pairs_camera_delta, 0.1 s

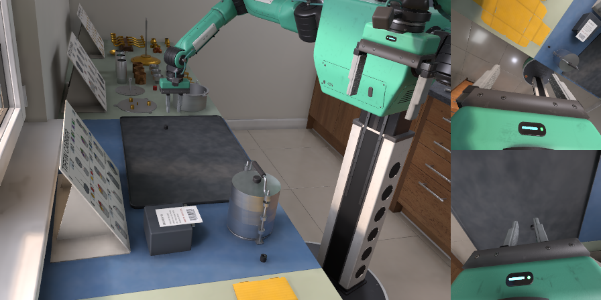R -206 -163 1624, -10 89 45, -95 5 -31, 32. L 270 -88 708, -11 88 46, -59 -43 68, 110. Base. Camera 1504, 10 -88 -46

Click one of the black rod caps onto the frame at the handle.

R: position x=-26 y=-2 z=+51 rotation rx=+0.2 ry=+0.0 rz=+0.2 | L: position x=+0 y=+0 z=+0 | base forward=+0 left=+0 turn_left=+0.0
